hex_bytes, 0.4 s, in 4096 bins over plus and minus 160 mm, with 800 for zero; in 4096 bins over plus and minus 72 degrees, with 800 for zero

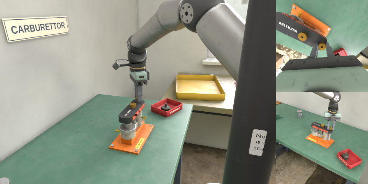R -9 336 808, 0 100 0, -26 0 97, 25. Camera 482, -1 36 93, 100 3 0

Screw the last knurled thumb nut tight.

7FA800803800801817A58
